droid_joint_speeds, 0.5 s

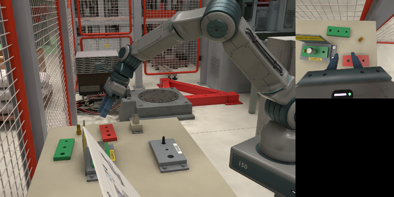R joints 17 39 -49 94 66 51 102, 509 -441 117, 48 -13 -87, -28 -96 -1, 41. Torso joints 434. Base. Camera 911 426 483, -54 -78 -32, -82 57 -1

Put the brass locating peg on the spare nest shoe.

[0.33, 0.51, 0.06, -0.82, 0.04, 0.11, 0.48, 0.63, 0.000, 0.000, 0.000, 0.000]
